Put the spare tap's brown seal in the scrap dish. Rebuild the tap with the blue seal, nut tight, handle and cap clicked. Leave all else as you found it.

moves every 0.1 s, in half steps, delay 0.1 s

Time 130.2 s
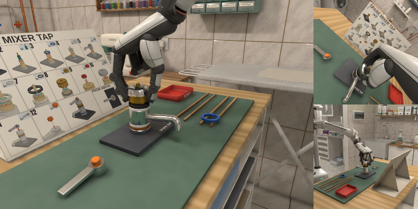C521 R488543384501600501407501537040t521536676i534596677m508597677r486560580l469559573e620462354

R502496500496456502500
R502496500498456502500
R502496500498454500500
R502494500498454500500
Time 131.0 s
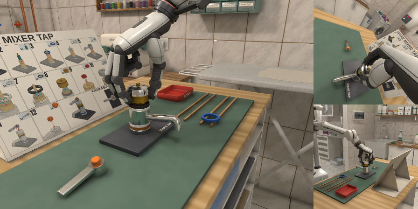C521 R488543385500600501407500464040t521535676i534596677m509597677r486560580l469560572e614465361

R502496500498428498500
R502498500498428498500
R502498500498428498500
R502498500498428496500
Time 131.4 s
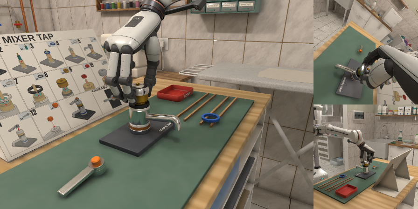C521 R488543384499600501439500421040t521535676i534596677m509597677r486560580l469560572e601473369

R502500500498438496500
R502500500498452496500
R502496500498470496500
R504492500
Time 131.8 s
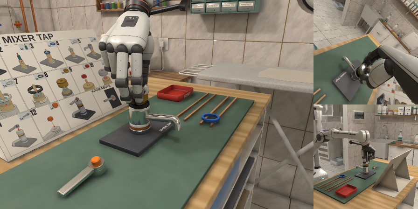C521 R488543384498600500478500402040t522535676i534596677m509597677r486560580l469560572e586487375

R504490500
hold
hold
hold
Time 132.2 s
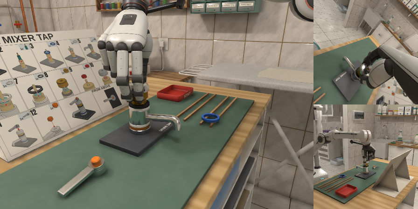C521 R488542384500600500480500402040t521536676i534596677m509597677r486560580l469560572e583491376

R504480500500506500500
R504460500500512500500
R506446502500516500500
R508444504500518500500
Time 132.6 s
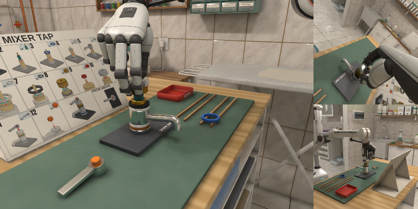C521 R488536384500600500474500403040t521536676i534596677m509597677r486560580l469560572e584490376

R521448513500524502500
R537456524500532502500
R556474537500536500500
R570490548500540500500
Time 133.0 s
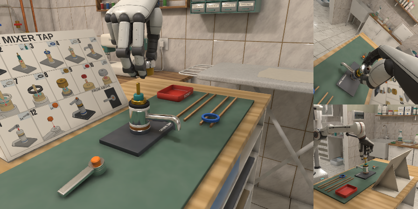C521 R494527389500600500454500411040t521536676i534596677m509597677r486560580l469560572e593481375

R579502554502548502500
R585508558502556502500t505533490i497484496
R587514558500558500500
R585518558502560500500
